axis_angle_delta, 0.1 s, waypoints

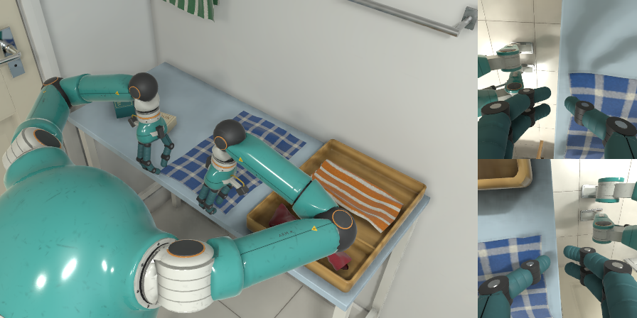R 380 -34 49, -8 15 -99, -100 0 8, 16, tips 0 -17 145, 12 16 147, -12 16 147. L 379 175 51, -7 -16 -98, 100 0 -7, 16, tips 0 17 145, 12 -16 146, -12 -16 146. Base. Camera -204 -614 966, 56 48 -68, 66 -75 1

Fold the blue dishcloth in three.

right position: 0.6 0.0 1.2; rotation: -0.94 0.35 0.00 0.3; gripper: 1.6; thumb: 0.0 0.0 0.0; index: 0.0 0.0 0.0; middle: 0.0 0.0 0.0
left position: 0.6 0.1 1.1; rotation: 1.00 -0.07 0.00 0.7; gripper: 1.7; thumb: 0.0 0.0 0.0; index: 0.0 0.0 0.0; middle: 0.0 0.0 0.0
base: 0.0 0.0 0.0
